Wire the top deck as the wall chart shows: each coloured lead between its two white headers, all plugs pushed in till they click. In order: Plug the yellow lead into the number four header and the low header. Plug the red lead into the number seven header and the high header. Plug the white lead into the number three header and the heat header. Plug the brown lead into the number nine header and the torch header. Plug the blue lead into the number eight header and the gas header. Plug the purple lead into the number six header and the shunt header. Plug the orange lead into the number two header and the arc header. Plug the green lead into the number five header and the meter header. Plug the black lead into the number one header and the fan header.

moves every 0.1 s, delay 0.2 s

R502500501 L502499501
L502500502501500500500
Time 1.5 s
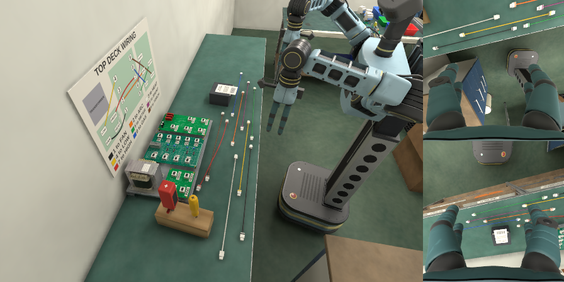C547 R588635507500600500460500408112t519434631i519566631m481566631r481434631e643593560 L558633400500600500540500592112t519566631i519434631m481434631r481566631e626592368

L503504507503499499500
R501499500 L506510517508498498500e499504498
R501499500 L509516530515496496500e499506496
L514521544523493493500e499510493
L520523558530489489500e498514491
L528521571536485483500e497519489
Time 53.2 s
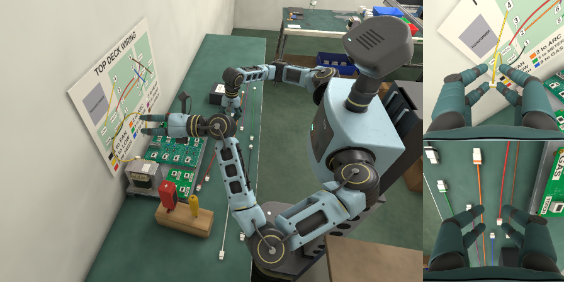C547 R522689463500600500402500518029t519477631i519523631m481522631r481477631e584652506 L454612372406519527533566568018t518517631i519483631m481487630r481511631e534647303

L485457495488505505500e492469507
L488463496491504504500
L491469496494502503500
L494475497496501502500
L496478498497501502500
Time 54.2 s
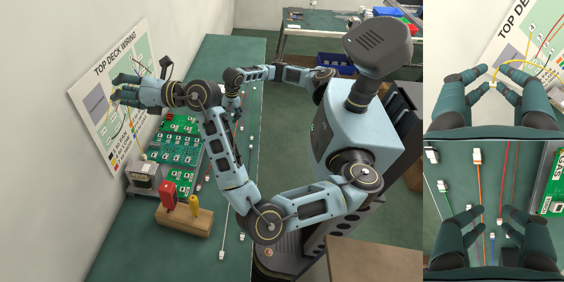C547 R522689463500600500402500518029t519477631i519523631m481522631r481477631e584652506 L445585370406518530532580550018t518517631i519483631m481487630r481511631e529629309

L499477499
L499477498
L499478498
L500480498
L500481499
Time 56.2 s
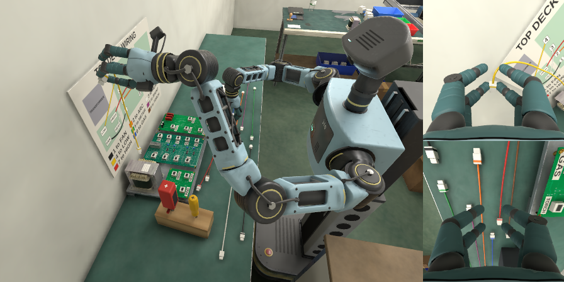C547 R522689463500600500402500518029t519477631i519523631m481522631r481477631e584652506 L443571369406518530532581550018t518517631i519483631m481487630r481511631e529619316

hold
hold
hold
hold
hold
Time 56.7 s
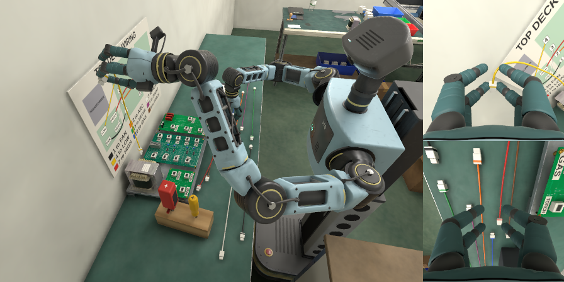C547 R522689463500600500402500518029t519477631i519523631m481522631r481477631e584652506 L443571369406518530532581550018t518517631i519483631m481487630r481511631e529619316

hold
hold
hold
hold
hold
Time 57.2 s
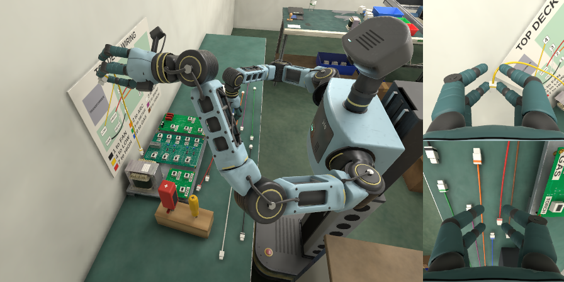C547 R522689463500600500402500518029t519477631i519523631m481522631r481477631e584652506 L443571369406518530532581550018t518517631i519483631m481487630r481511631e529619316

hold
hold
hold
hold
hold
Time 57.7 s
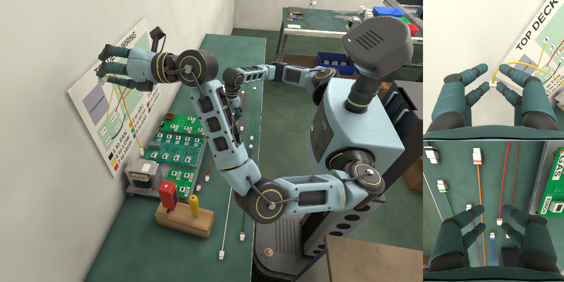C547 R522689463500600500402500518029t519477631i519523631m481522631r481477631e584652506 L443571369406518530532581550018t518517631i519483631m481487630r481511631e529619316

hold
hold
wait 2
L507499502
L513499505500501499500
L520499508500502498500
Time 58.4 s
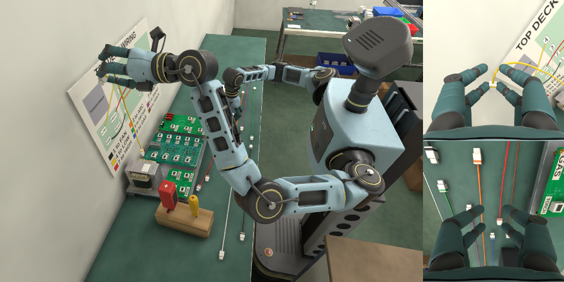C547 R522689463500600500402500518029t519477631i519523631m481522631r481477631e584652506 L443571369406518530532581550018t518517631i519483631m481487630r481511631e529619316

L526499511499502496500
L533499515499503495500e501494500
L540498518499504494500
L545499521499505494500
L547500522499505493500
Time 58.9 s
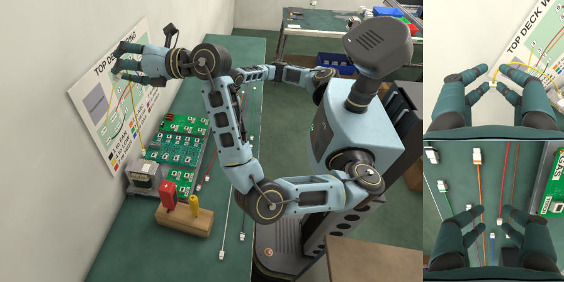C547 R522689463500600500402500518029t519477631i519523631m481522631r481477631e584652506 L453571374408523533537579548018t518517631i519483631m481487630r481511631e529617315

L548502523498505492500
L547505524498505492500
L545508524498506492500
L542511523499506491500
L540513522499506491500
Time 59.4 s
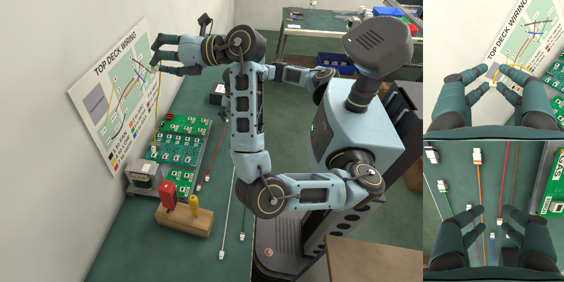C547 R522689463500600500402500518029t519477631i519523631m481522631r481477631e584652506 L474572385414533539548576544018t518517631i519483631m481487630r481511631e529615318

L538515522498506491500e499497510
L537518522498507490500
L536519522498507490500
L536520522498507490500e499499511
L535520521498506491500e501495506
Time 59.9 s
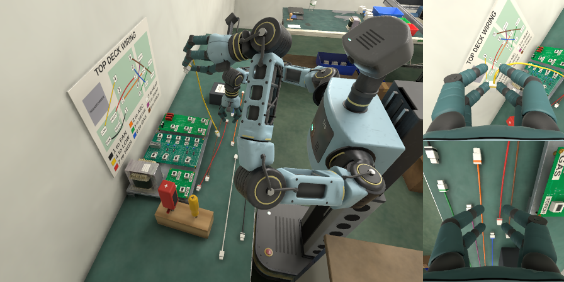C547 R522689463500600500402500518029t519477631i519523631m481522631r481477631e584652506 L491579396423544546562570537018t518517631i519483631m481487630r481511631e528614323

L533519519498506492500e502493501
L529518517499505492500e503491498
L524517513499505493500
L519515510499504494500
L516514508499503495500
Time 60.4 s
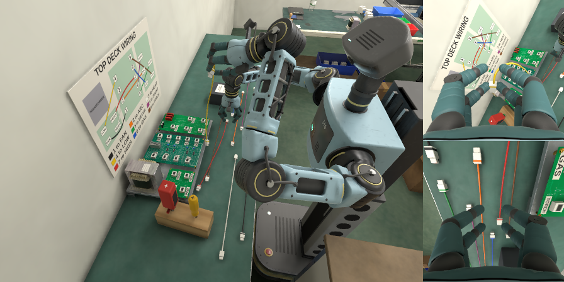C547 R522689463500600500402500518029t519477631i519523631m481522631r481477631e584652506 L505589405433555550573562529018t518517631i519483631m481487630r481511631e529611324

L514514507500503496500
L512515506500502497500
L511516505500502497500
L509518504499502497500
L509519503499502497500
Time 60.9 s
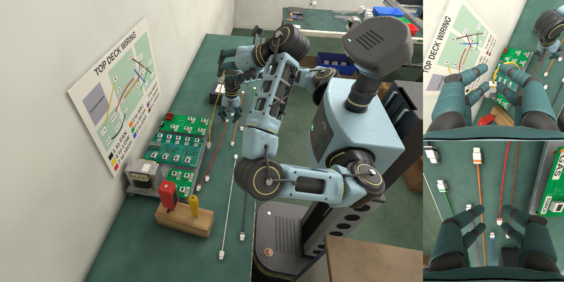C547 R522689463500600500402500518029t519477631i519523631m481522631r481477631e584652506 L512596409439559553578557526018t518517631i519483631m481487630r481511631e528614326

L508519502499502497500
L508519502500502497500
L507517502500502498500
L506514501
L504508500500501499500
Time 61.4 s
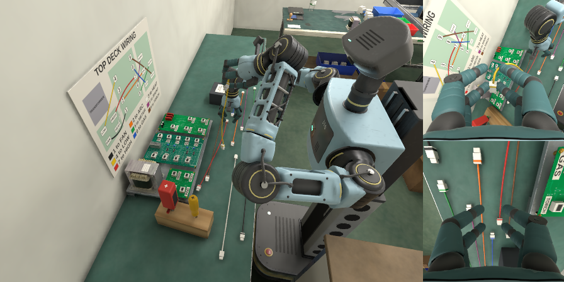C547 R522689463500600500402500518029t519477631i519523631m481522631r481477631e584652506 L515604411443562554581554523018t518517631i519483631m481487630r481511631e527619326

hold
hold
hold
hold
hold
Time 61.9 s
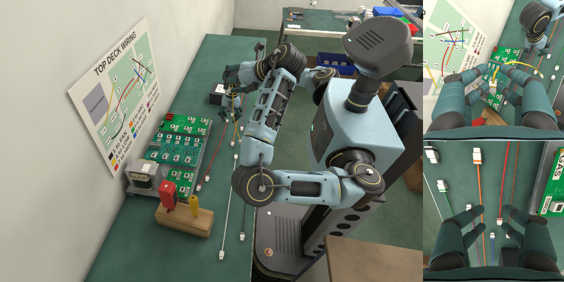C547 R522689463500600500402500518029t519477631i519523631m481522631r481477631e584652506 L516607411445563555582553522018t518517631i519483631m481487630r481511631e527621326

hold
L501500498
hold
hold
L501499499
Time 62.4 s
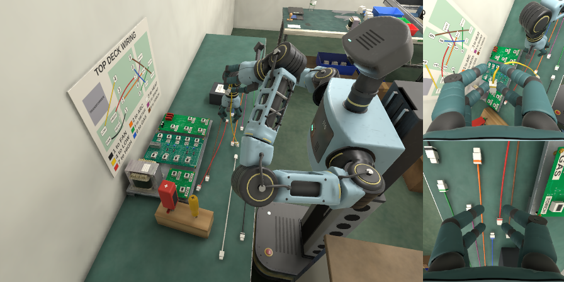C547 R522689463500600500402500518029t519477631i519523631m481522631r481477631e584652506 L516607411445563555582553522018t518517631i519483631m481487630r481511631e527621325

hold
hold
hold
hold
hold
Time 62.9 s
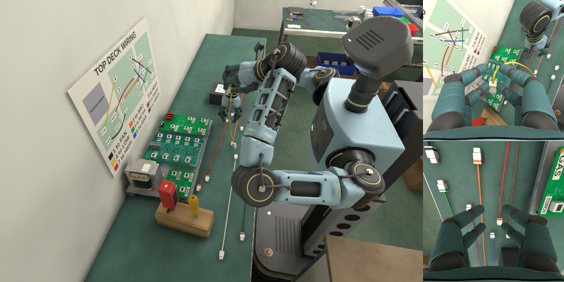C547 R522689463500600500402500518029t519477631i519523631m481522631r481477631e584652506 L516607411445563555582553522018t518517631i519483631m481487630r481511631e527621326

hold
hold
hold
hold
hold
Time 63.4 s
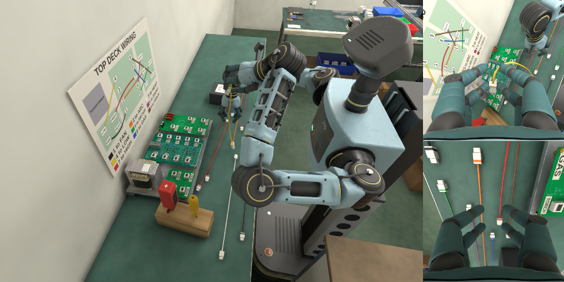C547 R522689463500600500402500518029t519477631i519523631m481522631r481477631e584652506 L516607411445563555582553522018t518517631i519483631m481487630r481511631e527621326

hold
hold
hold
hold
hold
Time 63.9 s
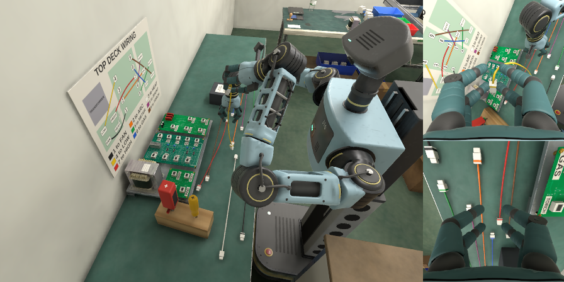C547 R522689463500600500402500518029t519477631i519523631m481522631r481477631e584652506 L516607411445563555582553522018t518517631i519483631m481487630r481511631e527621326

hold
hold
hold
hold
hold
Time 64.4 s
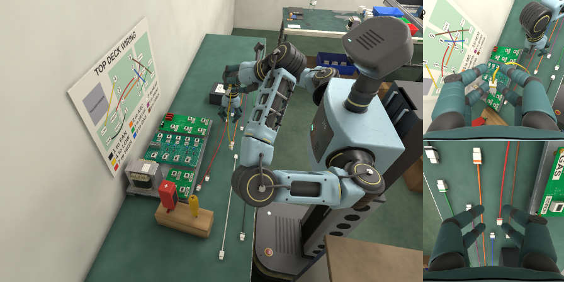C547 R522689463500600500402500518029t519477631i519523631m481522631r481477631e584652506 L516607411445563555582553522018t518517631i519483631m481487630r481511631e527621326

hold
hold
hold
hold
hold
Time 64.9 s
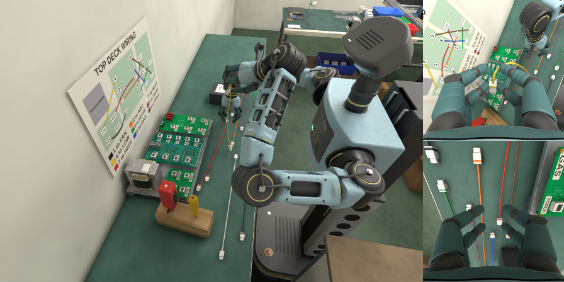C547 R522689463500600500402500518029t519477631i519523631m481522631r481477631e584652506 L516607411445563555582553522018t518517631i519483631m481487630r481511631e527621326

hold
hold
hold
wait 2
L496505495498500499500
L490511490496500497500
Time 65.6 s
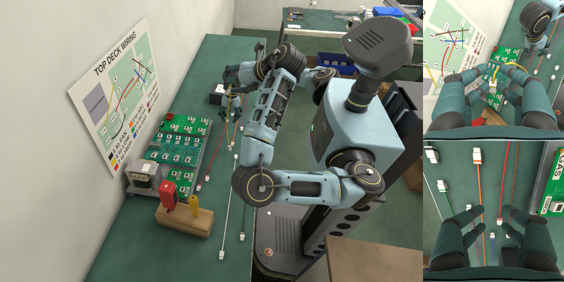C547 R522689463500600500402500518029t519477631i519523631m481522631r481477631e584652506 L516607411445563555582553522018t518517631i519483631m481487630r481511631e527621326

L482520483493500495500
L477526478491500493500
L477528471490500492500e503509476
L482528466489500491500e506502469
L488525461489499491500e508499466
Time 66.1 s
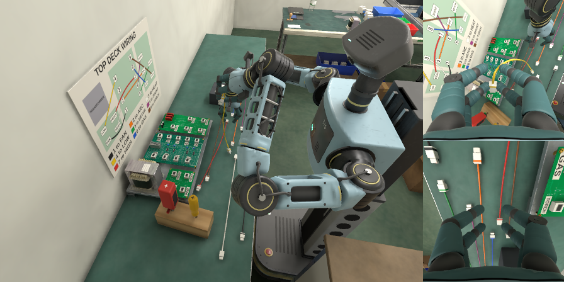C547 R522689463500600500402500518029t519477631i519523631m481522631r481477631e584652506 L508616404450572548586548516018t518517631i519483631m481487630r481511631e527625320

L493522457489499490500e511495464
L496520456489500490500e511498468
L498519455489500490500e513497468
R500499498 L500521456490500490500e514498470
R500499496 L502522456490499490500e514501472
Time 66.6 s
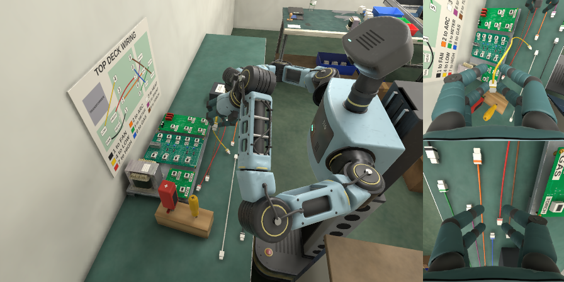C547 R522689463500600500402500518029t519477631i519523631m481522631r481477631e584652506 L505627385462586534592538509018t518517631i519483631m481487630r481511631e532624304

R500499493500499500500 L504525457491499490500e514506474
R500499491500498500500 L506527458491500491500e516505474
R500498488 L508530460492500491500e520503471
R500498486500498500500e491497496 L510531461492499492500
R499498485500497500500e489493496 L511532462493498492500
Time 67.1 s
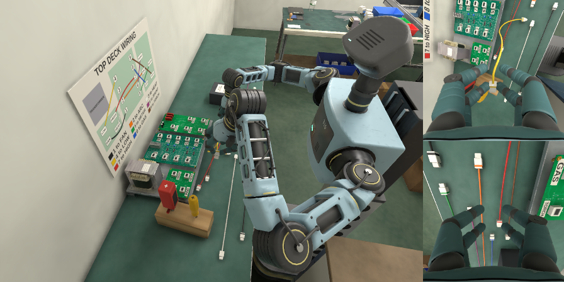C547 R522689460500600500401500516029t519477631i519523631m481522631r481477631e582652504 L507639366474594522597525505018t518517631i519483631m481487630r481511631e540626290

R499497484500497500500e488495494 L512533463493498493500
R498497482500497500500e488498493 L513534464494499493500
R498498480500497500500e487495493 L513535465494499493500
R498499478500496500500e486492493 L513536465494499493500
R498500475499496500500 L512537465495499493500
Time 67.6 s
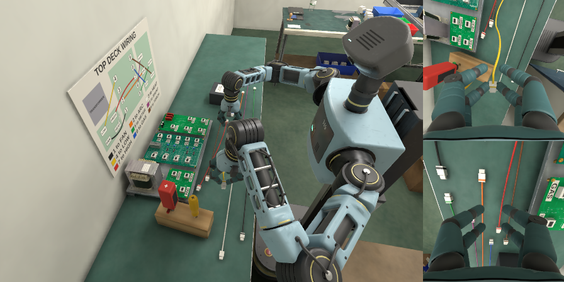C547 R521688452500600500401500512029t519477631i519523631m481522631r481477631e577650502 L512654349484598513599515506018t518517631i519483631m481487630r481511631e551630278

R497500472499496500500 L510537466495499494500
R497502467499496500500 L509538466495499495500
R496503462500495500500e477502478 L507540467496499496500
R495505457500495500500e474496475 L507541468497500496500
R494506454500495500500e473495472 L506542469497500496500
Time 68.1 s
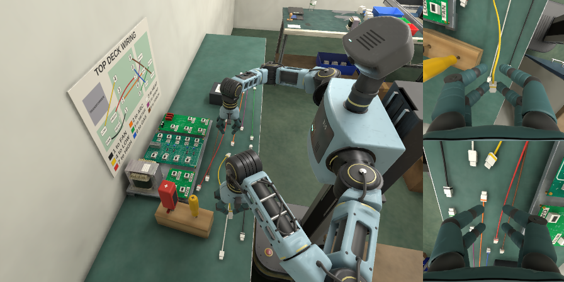C547 R519689439501600500400501506029t519477631i519523631m481522631r481477631e568650495 L516672334493600505600507506018t518517631i519483631m481487630r481511631e564632270

R494507451499494500500 L505542470497500497500
R494507450499494501500 L504541470497500497500
R495507452499494501500 L504539472497500498500
R496506460 L503533477498500498500
R498504471499497500500 L503524483
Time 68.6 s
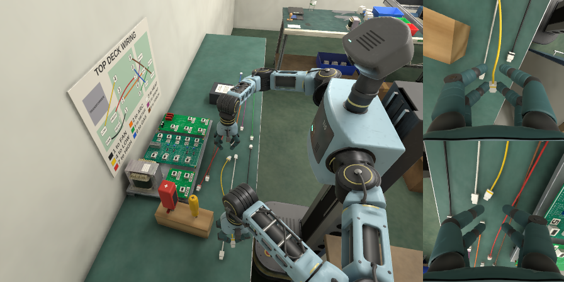C547 R516692417501600500400501497029t519477631i519523631m481522631r481477631e557649480 L518691320499600501600501506018t518517631i519483631m481487630r481511631e574632266

R499502484 L502513491499500499500
hold
hold
R501500501500500501500
hold
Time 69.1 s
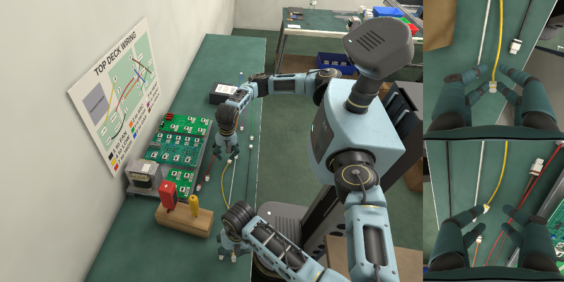C547 R515693409501600500400501494029t519477631i519523631m481522631r481477631e554650474 L518698315500600500600500506018t518517631i519483631m481487630r481511631e576632265

hold
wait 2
L501499502
R501499502 L501499503
hold
hold
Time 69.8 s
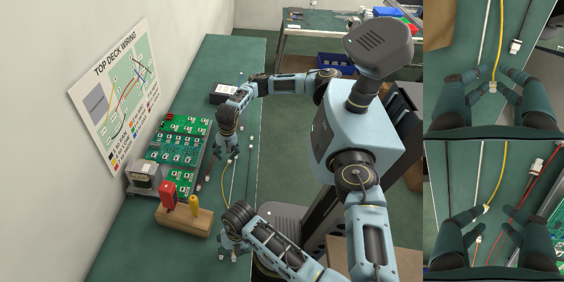C547 R515693409500600500400500494029t519477631i519523631m481522631r481477631e554650474 L518698315500600500600500506018t518517631i519483631m481487630r481511631e575632266

hold
R502501499500505500500i500499500m500499500r500501500
R503502497500511500500t500504499i500493498m500493498r500506498
R504503495500520500500t500501500i500499500m500499500r500501500
R504503493500527500500t500504499i500493498m500493498r500507498
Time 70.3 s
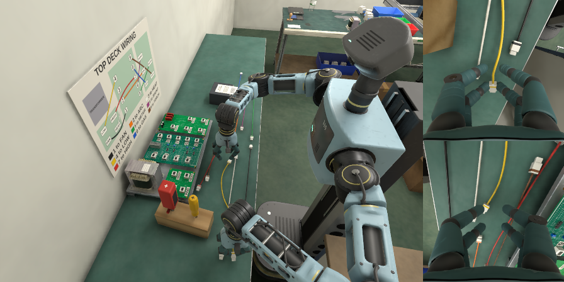C547 R516693409501600500400501500027t519478631i519521631m481521631r481479631e554651474 L518698316500600500600500506018t518517631i519483631m481487630r481511631e575632266

R505504492500531500500t500499501i500502501m500502501r500499501
R505504493500531500500e499504494
R504503495500526500500r500497501
R503502496500519500500
hold
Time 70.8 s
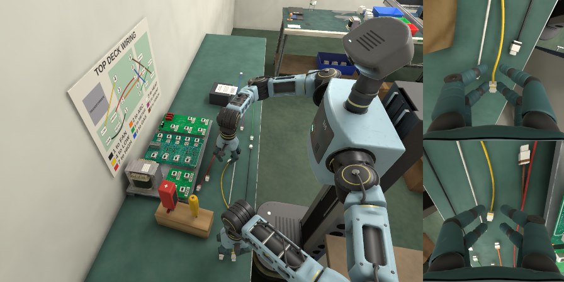C547 R517695406501600500409501542025t519479631i519520631m481520631r481480631e554653471 L518698316500600500600500506018t518517631i519483631m481487630r481511631e575632266

R502500500500504501500
hold
hold
hold
R501507500t500501500i500499500m500499500
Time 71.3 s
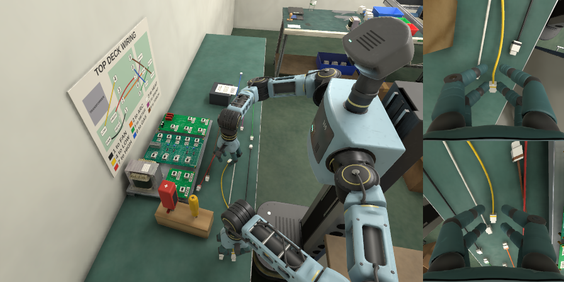C547 R517695405500600500413500550026t519479631i519521631m481521631r481479631e554653471 L518698316500600500600500506018t518517631i519483631m481487630r481511631e575632266

R501514500t500506498i500492498m500492498r500507498
R501519501t500503500i500497500m500498500r500503500
R501518501499499500500t500507498i500490497m500490497r500510497
R501513501t500499501i500501501m500501501r500499501
R501509501m500502501
R501506501
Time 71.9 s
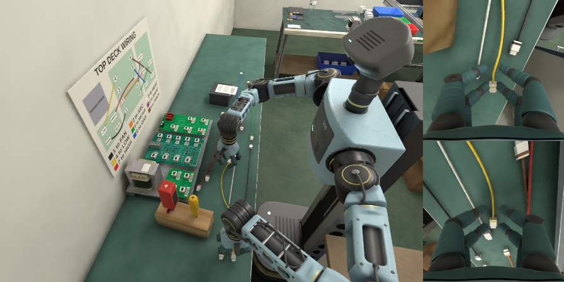C547 R517702405500600500413500549014t519484630i519514630m481515630r481485630e555656471 L518698316500600500600500506018t518517631i519483631m481487630r481511631e575632266

R501506501t500499500
R501505501
R501504501i500501500
hold
R501501500
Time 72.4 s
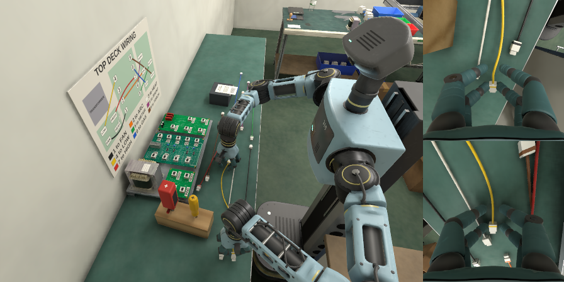C547 R517705405500600500413501549019t519482631i519517631m481518631r481482631e556657471 L518698316500600500600500506018t518517631i519483631m481487630r481511631e575632266

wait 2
Rt500505500i500495500m500495500r500505500
hold
Rt500505500i500495500m500495500r500505500
Rt500505500i500495500m500495500r500505500
Rt500505500i500495500m500499500r500501500
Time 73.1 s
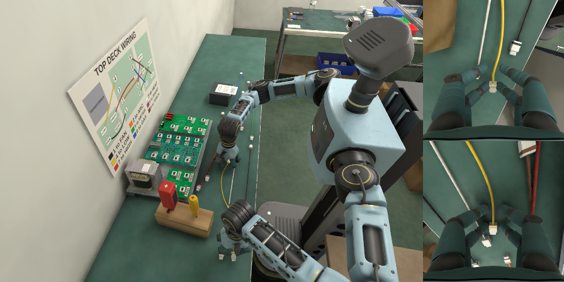C547 R517705405500600500413500549012t519486631i519514631m481516631r481485631e556657471 L518698316500600500600500506018t518517631i519483631m481487630r481511631e575632266

Rt500505500i500495500r500500499
Rt500505500i500495500r500499499
Rt500505500i500495500
Rt500503499i500494498m500493498r500507498
Rt500514492i500477487m500475488r500525489
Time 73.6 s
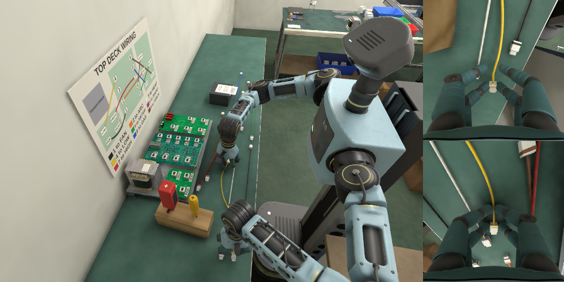C547 R517705405500600500413500549000t519493631i519508631m481516631r481485631e556657471 L518698316500600500600500506018t518517631i519483631m481487630r481511631e575632266

Rt500525483i500463472m500461474r500539475
Rt500529479i500459464m500456466r500543467
Ri500460465m500457467
Rt500526481
Ri500461466
hold
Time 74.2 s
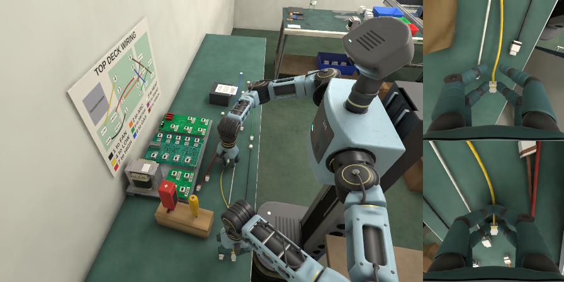C547 R517705405500600500413500549000t519496629i519505630m481513631r481489630e556657471 L518698316500600500600500506018t518517631i519483631m481487630r481511631e575632266

hold
Rt500495500i500492495
Rt500487502i500510501
hold
Ri500512502
hold
Rt500498500i500505500
R501500501
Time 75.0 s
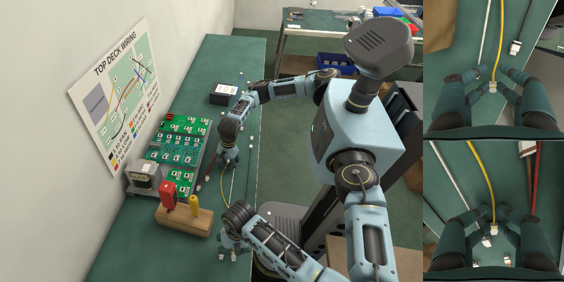C547 R517705405500600500413500549014t519484631i519514631m481513631r481489630e556657471 L518698316500600500600500506018t518517631i519483631m481487630r481511631e575632266

hold
Ri500501500
Rt500501500
Ri500499500
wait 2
R502497501500496500500 L501497500
R503494501500490500500 L501493500500501501500
R504489501500481500500 L502488499500503501500
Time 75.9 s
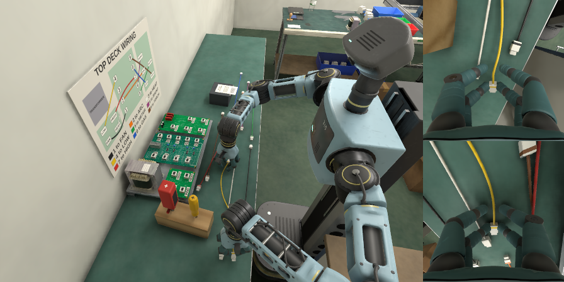C547 R517705405500600500413500549017t519484631i519517631m481513631r481489630e556657471 L518698316500600500600500506018t518517631i519483631m481487630r481511631e575632266

R505485504499475501500 L502484500
R504479514497474503500 L499479508503501502500
R501476526495478507500 L495475521507497505500
R497476539492491510500 L492476536511492508500
R495479547489503512500e533494552 L490480547513488510500
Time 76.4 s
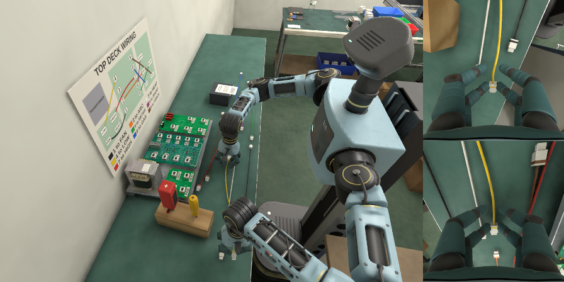C547 R518699407498600497402499520017t519484631i519517631m481513631r481489630e557654477 L518691317498600502600502504018t518517631i519483631m481487630r481511631e576631265

R493482551487513513500e541495553 L489484552515485511500
R492484551486517513500e546496549 L488485553516484512500
R490484548485519514500e548495543 L486486551517483512500
R489484544485519514500 L484487549517482513500
R486484537484520515500 L482488545518482513500
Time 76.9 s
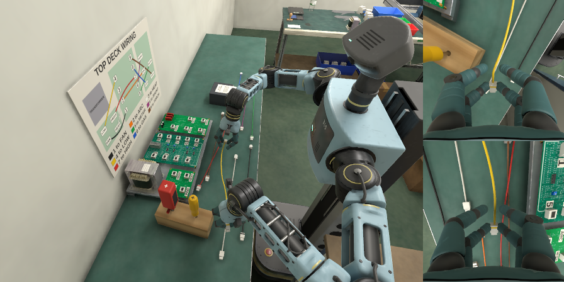C547 R515690428477596481406484531017t519484631i519517631m481513631r481489630e575652500 L512683338480596520596515525018t518517631i519483631m481487630r481511631e570633267

R483485531484521515500 L479488542519481514500
R480485524483522516500 L476489537520480515500
R479485517483523517500 L473490533520480515500
R479486511482524517500 L473491528521479516500
R480488504482524518500 L474492525521479516500
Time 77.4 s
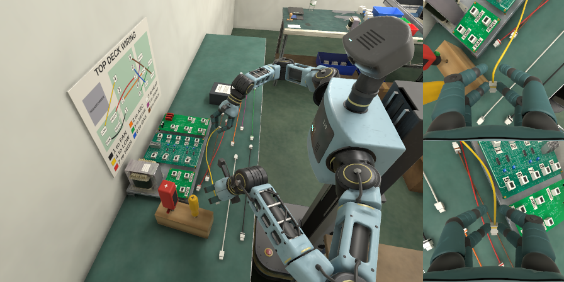C547 R506683442448580471426476563017t519484631i519517631m481513631r481489630e592650510 L502678357453581535580521557018t518517631i519483631m481487630r481511631e563637271

R483491496481525519500 L478495519522478517500
R486492487481525519500 L481497514522478517500
R489494478480525519500 L485500508521478517500
R491496470481524518500 L487502504520478516500
R493497463483521516500 L490503501518481514500
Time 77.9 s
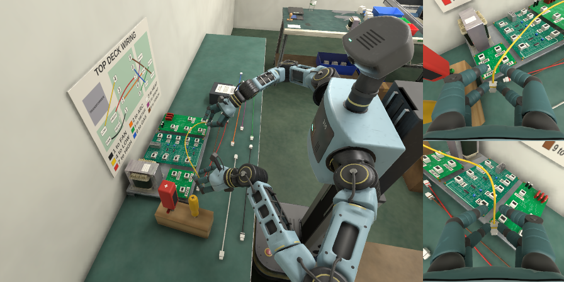C547 R497678442420555477462483591017t519484631i519516631m481513631r481489630e595659508 L490675366425555536551514585018t518517631i519483631m481487630r481511631e558645275

R493497458487518514500e479549455 L492502500515484512500
R493497453490513511500e475541451 L494501500511489509500e500525510
R493498449493510508500e473533448 L495502499508492507500e502522509
R492498446495507505500e472527446 L495502498506494505500e503518507
R490498446496506504500e472519445 L495502498504495504500e502514506
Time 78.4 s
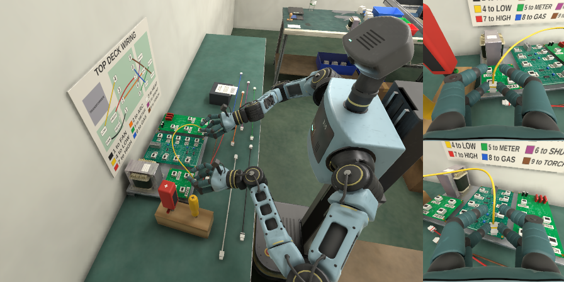C547 R493676425406533491491500600017t519484631i519516631m481513631r481489630e586678489 L485675367409533526527500596018t518517631i519483631m481487630r481511631e557656280

R482498451497506503500e472512447 L492501500503496503500e500513508
R472499460497506503500e474505449 L487501502503497503500e498514509
R460499476498506502500e480503454 L482501504502498502500e497515511
R453500491499505501500e482498463 L479501504e497516513
R449501503500505501500e481491473 L478501505e497516514
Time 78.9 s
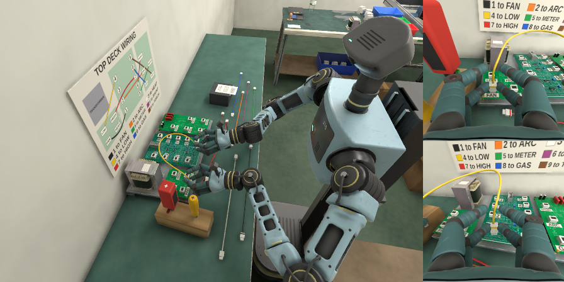C547 R484676405404527499501505600017t519484631i519516631m481513631r481489630e574684465 L480676366406526521521495598018t518517631i519483631m481487630r481511631e557662283

R447502508500505500500e477485479 L478501506e497516515
R443502511500505500500e474479479 L476502506e497517517
R439503512499505500500 L474503506e496517519
R439504512499505500500e475474466 L474504505e497517520
R444504511500505500500 L476504506e497516520
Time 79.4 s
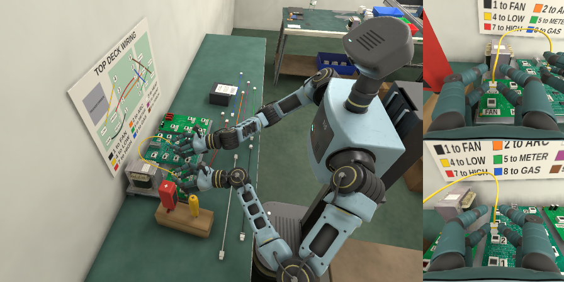C547 R459677406404526508509505599017t519484631i519516631m481513631r481489630e564677453 L469677368406526521520495598018t518517631i519483631m481487630r481511631e556670290

R457504508500504500500 L482503505e498513517
R471502506 L488502503e499510513
R486500503500501500500 L495500502e499506508
Le499503504
L501499501
